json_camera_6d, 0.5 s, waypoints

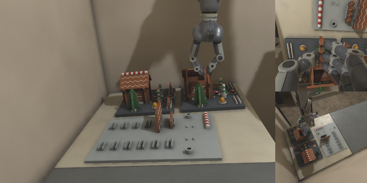R 257 -89 1038, 0 95 33, -99 -5 15, 2, tips 0 -15 175, 30 11 178, 0 11 178, -30 11 178. Base. Camera 446, -13 -94 -30
{"arm": {"position": [0.257, -0.089, 1.038], "rotation": [-0.154, 0.322, -0.934, -0.988, -0.048, 0.147], "gripper": 0.002, "thumb": [0.000, -0.015, 0.175], "index": [0.030, 0.011, 0.178], "middle": [0.000, 0.011, 0.178], "ring": [-0.030, 0.011, 0.178]}, "base": [0.000, 0.000, 0.000]}

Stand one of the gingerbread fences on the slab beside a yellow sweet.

{"arm": {"position": [0.371, -0.156, 1.184], "rotation": [-0.156, 0.324, -0.933, -0.988, -0.044, 0.150], "gripper": 0.000, "thumb": [0.000, -0.005, 0.171], "index": [0.030, 0.006, 0.176], "middle": [0.000, 0.005, 0.176], "ring": [-0.030, 0.006, 0.177]}, "base": [0.000, 0.000, 0.000]}
